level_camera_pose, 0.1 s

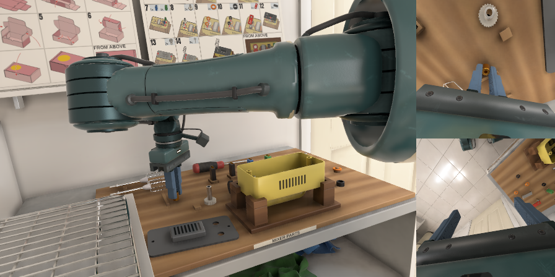R 485 -23 615, 0 100 0, -99 0 16, 110. L -108 295 650, 0 100 0, -41 0 -91, 14. Base. Camera 1213, -2 25 97, 100 9 0
R621494404500600500401500516110 L473574412500600500459500409014 B500500500

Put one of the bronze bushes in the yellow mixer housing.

L474566412500600500454500411000
